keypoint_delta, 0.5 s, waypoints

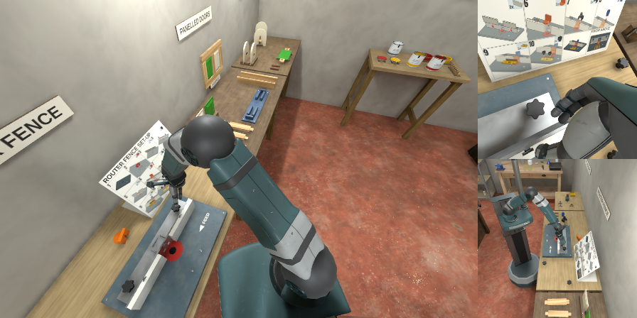R -273 759 372, -3 87 -50, -20 48 85, 44, tips 15 17 124, 21 76 125, 4 76 125. Base. Camera 925, 0 78 62, 100 0 0

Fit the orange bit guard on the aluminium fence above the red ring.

R501500502495501503500498495t500501500i500500500m500500500 B501500501
